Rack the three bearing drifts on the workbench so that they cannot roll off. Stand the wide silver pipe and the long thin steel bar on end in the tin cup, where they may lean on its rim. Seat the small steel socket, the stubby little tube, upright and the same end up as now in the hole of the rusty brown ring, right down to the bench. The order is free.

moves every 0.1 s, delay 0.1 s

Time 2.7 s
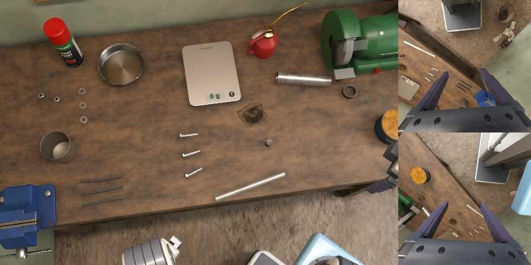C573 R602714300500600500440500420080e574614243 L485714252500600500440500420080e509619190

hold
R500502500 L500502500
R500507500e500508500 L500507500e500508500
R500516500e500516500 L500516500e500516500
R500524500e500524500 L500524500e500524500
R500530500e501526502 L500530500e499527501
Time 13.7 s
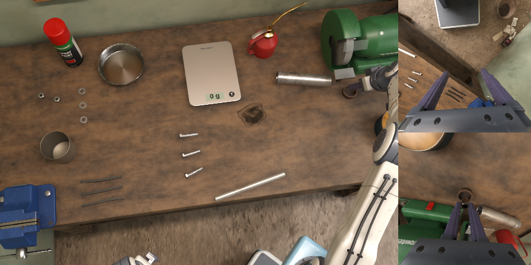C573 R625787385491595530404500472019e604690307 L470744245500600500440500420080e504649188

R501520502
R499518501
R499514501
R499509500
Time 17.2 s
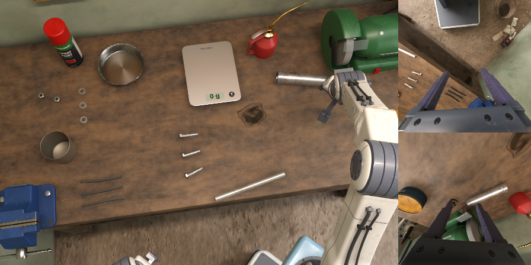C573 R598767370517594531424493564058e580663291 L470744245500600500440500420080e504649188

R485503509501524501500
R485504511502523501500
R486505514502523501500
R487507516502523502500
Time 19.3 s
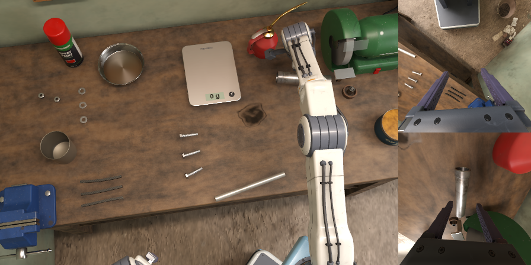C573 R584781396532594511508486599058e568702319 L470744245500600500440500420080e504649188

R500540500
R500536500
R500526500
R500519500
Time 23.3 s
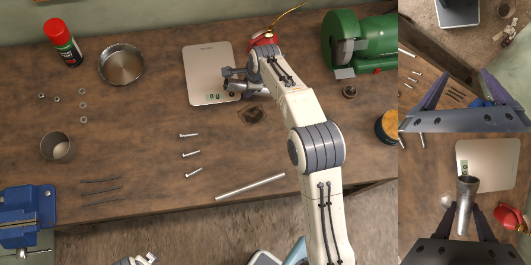C573 R535774377491599514503486599039e557678305 L470744245500600500440500420080e504649188

R428481485501497521500
R428481484501498520500
R429481484501498520500
R429481483501499520500
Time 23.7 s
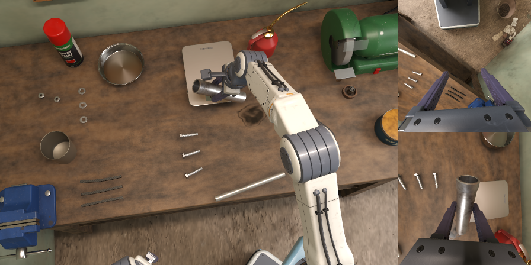C573 R511768371467593514503486599039e553675301 L470744245500600500440500420080e504649188

R429481482501499520500
R430480481501500520500
R431480480501500519500
R432479479500501519500
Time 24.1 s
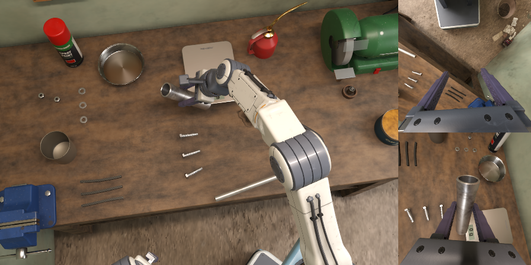C573 R487762365447583514506487599039e548673298 L470744245500600500440500420080e504649188

R432479478500501518500
R432478477500502518500
R433478476500503517500
R433479475500503516500
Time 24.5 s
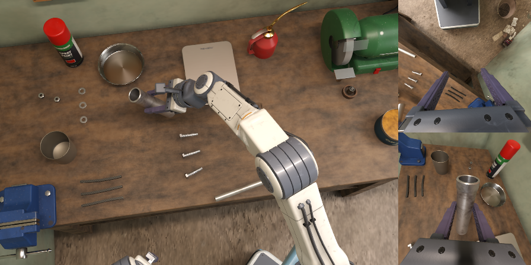C573 R464756357431571515510489599039e542673294 L470744245500600500440500420080e504649188

R434480475500503516500
R434481475500503515500
R434483475499503515500
R433485475499504514500
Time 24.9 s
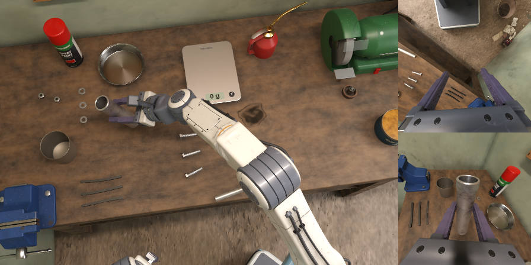C573 R442750348420558518516491598039e534674289 L470744245500600500440500420080e504649188

R433489476499504513500
R432491477499504513500
R432495479499503513500
R432498481499503513500
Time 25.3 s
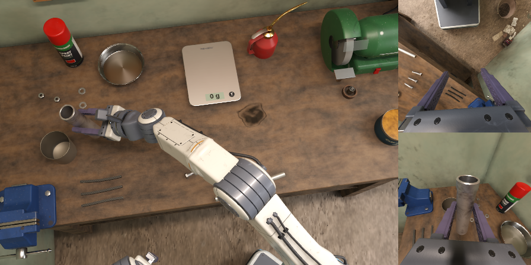C573 R419746340413546521521496598039e523679285 L470744245500600500440500420080e504649188

R439501484500502512500
R448502487500502510500
R462502492500501508500
R474501495500501506500
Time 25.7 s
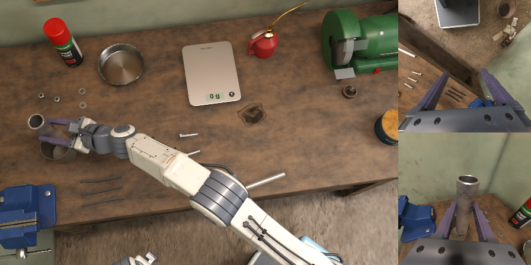C573 R399748334409535523524499597039e512691283 L470744245500600500440500420080e504649188

hold
R494499499
hold
hold
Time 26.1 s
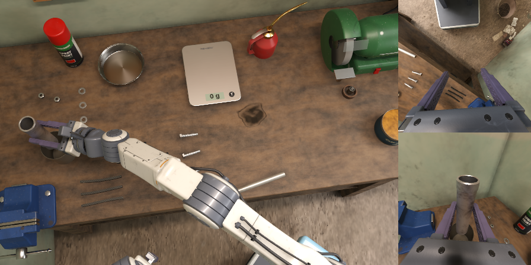C573 R395748333408532523524500597039e509696282 L470744245500600500440500420080e504649188

hold
R500498500
R500502500
R499510500
R498521500
R497531500
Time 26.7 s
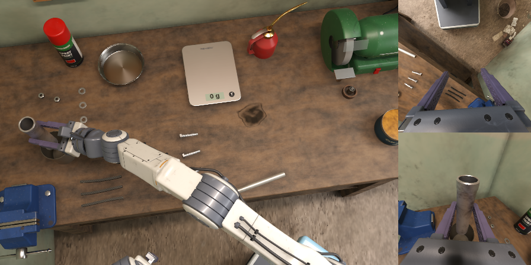C573 R394749333408531523525500597039e509697282 L470744245500600500440500420080e504649188

R497537500
R498539500
R499538500
R500533500
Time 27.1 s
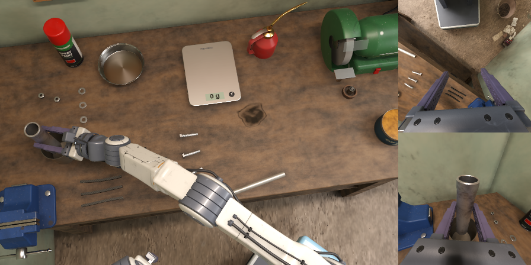C573 R393761333408531523524500597039e506706283 L470744245500600500440500420080e504649188

R501527500
R501519500
R501513500
R500507500
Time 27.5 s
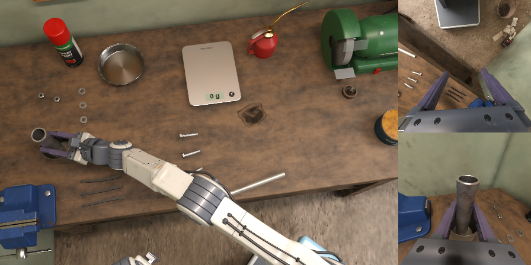C573 R393772333408531523524500597039e505713284 L470744245500600500440500420080e504649188

R500504500
hold
hold
hold
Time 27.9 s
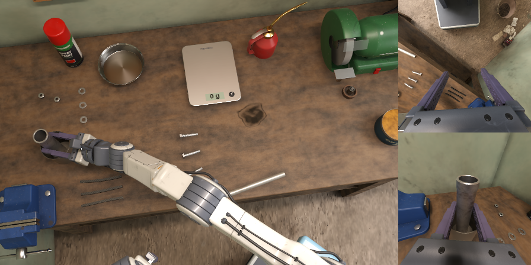C573 R393774333408531523524500597039e504715285 L470744245500600500440500420080e504649188

hold
hold
R500500500
hold
hold
R500501500500500500520
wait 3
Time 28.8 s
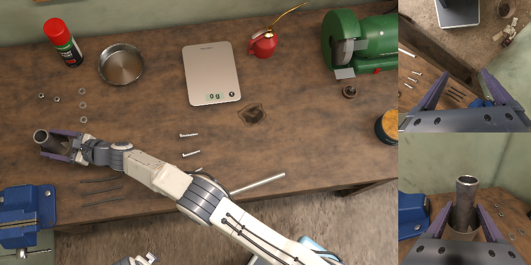C573 R393774333408531523524500597059e504715285 L470744245500600500440500420080e504649188

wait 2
R508498498
R517495495
R531490491499499498500
R542488487498496495500
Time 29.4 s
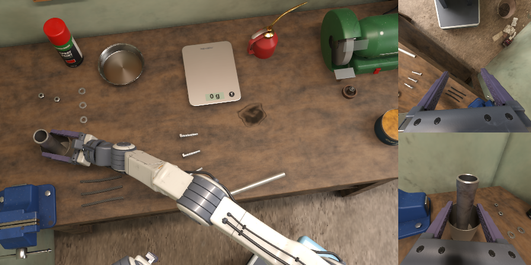C573 R395773333408531523524500597059e505712285 L470744245500600500440500420080e504649188

R552488482496493490500
R558490479495489485500
R562493476495487482500
R565496477495487481495
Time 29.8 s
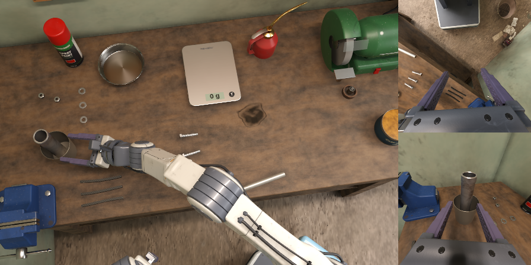C573 R411770328410540516518501598059e512694285 L470744245500600500440500420080e504649188

R567499478495487480500
R568501479496488479496
R569503480497489478500
R570505482499490477497
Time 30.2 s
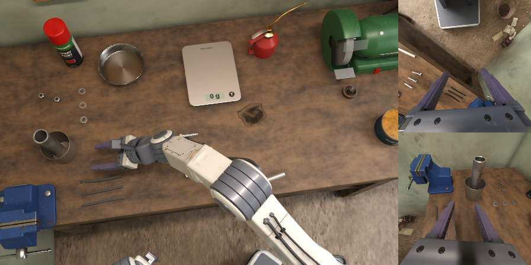C573 R433768320420559501504504600050e523679285 L470744245500600500440500420080e504649188

R571506484500491477500
R572506486501492476500
R572507487502492476500
R572507488503493476500
